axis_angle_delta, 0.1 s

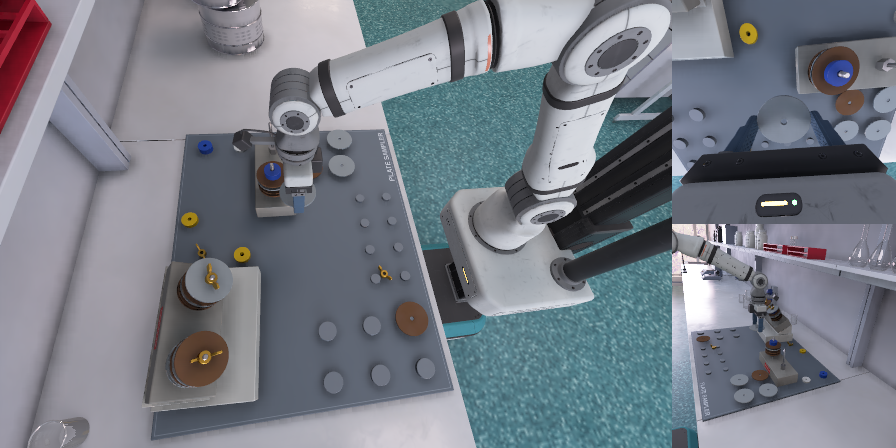R 599 -49 181, 0 0 -100, -1 -100 0, 75. Base. Camera 618 296 710, -15 -44 -89, -99 13 10

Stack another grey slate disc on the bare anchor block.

position: 2.7 -4.8 0.1; rotation: -0.92 -0.35 -0.17 0.3; gripper: 6.4
base: 0.0 0.0 0.0
